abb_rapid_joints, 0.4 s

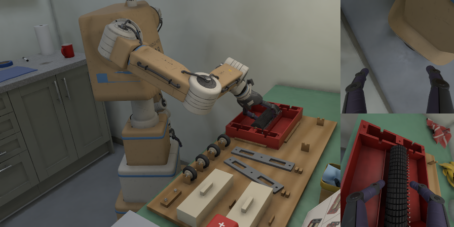R joints 61 25 -75 96 -51 -46 156, 498 -82 882, 56 30 -77, 79 -47 39, 56, tips 0 -36 145, 0 36 146. L joints -17 12 -16 40 -4 -14 61, 47 333 463, 9 0 -100, -76 -65 -6, 126, tips 0 75 146, 0 -74 147. Torso joints 528. Base. Camera 293 -1115 1409, -14 89 -43, 99 11 -9
T_ROB_R: MoveAbsJ [60.8,24.8,-74.8,96.0,-50.9,-45.8,155.7], vmax, fine, tool0;
T_ROB_R: g_MoveTo 55.6;
T_ROB_R: Set_thumb [0.0,-36.1,145.4];
T_ROB_R: Set_index [0.0,36.2,146.3];
T_ROB_L: MoveAbsJ [-17.0,11.8,-15.9,39.5,-4.4,-14.2,60.6], vmax, fine, tool0;
T_ROB_L: g_MoveTo 126.1;
T_ROB_L: Set_thumb [0.0,74.5,146.0];
T_ROB_L: Set_index [0.0,-74.0,146.6];
Set_torso [527.8];
Set_base [0.0,0.0,0.0];

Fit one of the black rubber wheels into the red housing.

T_ROB_R: MoveAbsJ [66.0,23.6,-69.3,99.9,-66.2,-44.9,167.5], vmax, fine, tool0;
T_ROB_R: g_MoveTo 41.2;
T_ROB_R: Set_thumb [0.0,-30.0,145.4];
T_ROB_R: Set_index [0.0,28.3,146.3];
T_ROB_L: MoveAbsJ [-17.0,11.7,-15.9,39.4,-4.4,-14.1,60.6], vmax, fine, tool0;
T_ROB_L: Set_thumb [0.0,74.6,146.0];
T_ROB_L: Set_index [0.0,-74.1,146.5];
Set_base [0.1,0.1,0.0];
